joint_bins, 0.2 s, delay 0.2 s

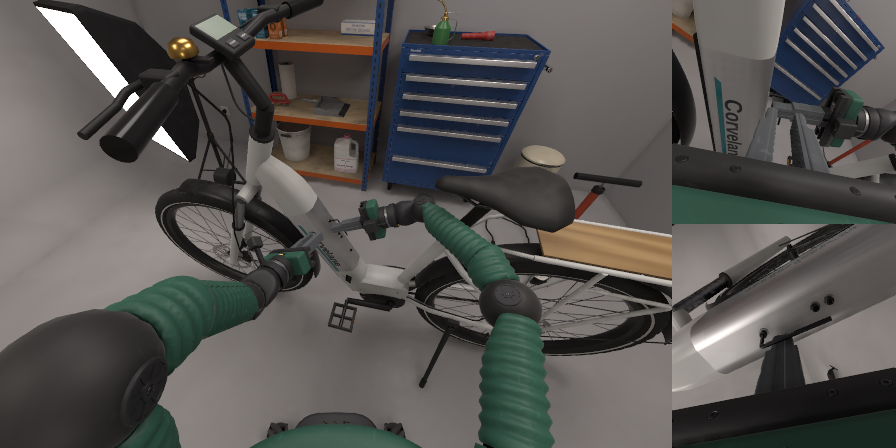R joints 27 76 67 52 3 60 16, 684 0 665, 14 90 -41, -27 -36 -89, 0. L joints -19 14 -15 134 -31 -47 47, 587 58 725, 86 -43 -27, -28 -85 44, 18. Torso joints 244. Base. Head 0 44. Camera 115 -1 1235, 72 0 -70, 0 -100 0

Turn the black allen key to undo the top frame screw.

136 116 126 152 128 97 139 0 128 128 128 128 128 128 128 42 128 128 128 128 128 128
